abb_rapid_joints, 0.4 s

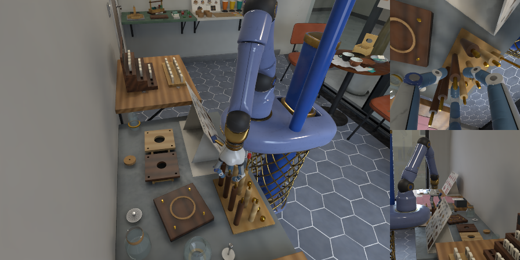R joints -40 26 14 126 -12 30 -116, 278 291 157, -1 0 -100, -100 0 1, 34, tips 0 -25 146, 22 13 147, -22 13 147. Torso joints 583. Base. Camera 522 784 815, -17 -75 -64, -98 20 2
MoveAbsJ [-40.5,25.6,14.4,125.9,-11.9,30.0,-116.3], vmax, fine, tool0;
g_MoveTo 34.0;
Set_thumb [0.0,-24.7,146.3];
Set_index [21.7,12.6,146.7];
Set_middle [-21.7,12.7,146.7];
Set_torso [582.7];
Set_base [0.0,0.0,0.0];

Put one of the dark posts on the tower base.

MoveAbsJ [-41.4,27.9,13.4,126.2,-13.4,27.3,-115.0], vmax, fine, tool0;
g_MoveTo 22.9;
Set_thumb [0.0,-20.7,146.3];
Set_index [15.7,9.0,146.8];
Set_middle [-15.7,9.0,146.8];
